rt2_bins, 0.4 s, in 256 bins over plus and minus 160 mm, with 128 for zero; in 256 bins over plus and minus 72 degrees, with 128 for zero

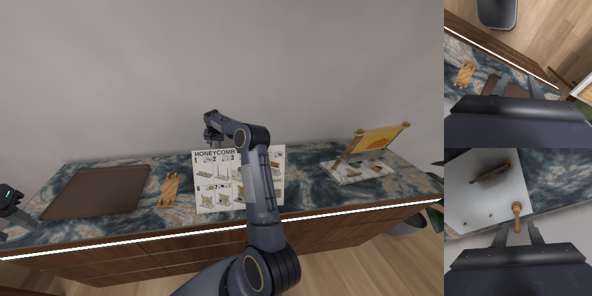R 662 -380 117, 20 -16 -97, 63 78 0, 42. L 413 288 318, 0 0 -100, 0 100 0, 42. Base. Camera 46 -45 686, 65 -40 -65, -53 -85 0

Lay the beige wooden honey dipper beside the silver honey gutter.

0 132 124 107 128 128 128 158 128 128 128 128 128 128 158 128 128 128
